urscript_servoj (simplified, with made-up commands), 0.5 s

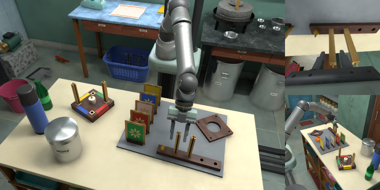R joints -15 42 3 80 -21 28 31, 738 178 142, 52 2 -85, -3 100 0, 42. Torso joints 539. Camera 1318 181 884, -71 -19 -67, -26 96 1
servoj([-0.2541, 0.7393, 0.0583, 1.4037, -0.3711, 0.4887, 0.5347])
rq_move(157)
set_torso([0.539])

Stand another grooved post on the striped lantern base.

servoj([-0.2584, 0.7380, 0.0525, 1.4081, -0.3747, 0.4805, 0.5400])
rq_move(255)
